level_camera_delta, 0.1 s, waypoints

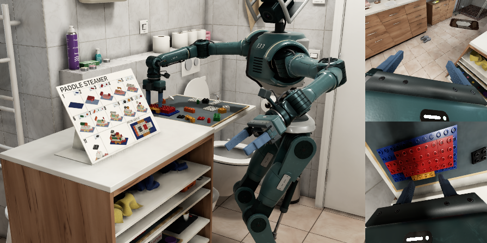R -141 569 2102, 0 100 0, 83 0 -55, 60. L 147 407 1065, -79 47 -38, -29 26 92, 110. Base. Camera 1506, 0 30 95, 100 0 0

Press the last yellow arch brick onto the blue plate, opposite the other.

R559484459500516500500 L500501499500500500500 B500500500
